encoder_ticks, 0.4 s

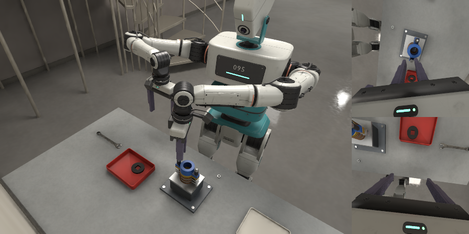R joints 105 61 -92 125 -78 95 -109, 361 -242 1037, 0 0 -100, -12 -99 0, 116. L joints 104 -4 -98 57 -74 90 -14, 517 -52 1037, 1 0 -100, 96 28 1, 28. Torso joints 396. Base. Camera 1011 228 1671, -66 -41 -63, -53 85 1
3242,2739,1006,3465,1166,3131,809,116,3228,2004,932,2701,1208,3067,1892,28,396,0,0,2048

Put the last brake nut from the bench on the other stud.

3243,2739,1007,3465,1166,3131,809,116,3274,2213,928,3052,1220,3032,2178,28,396,0,0,2048
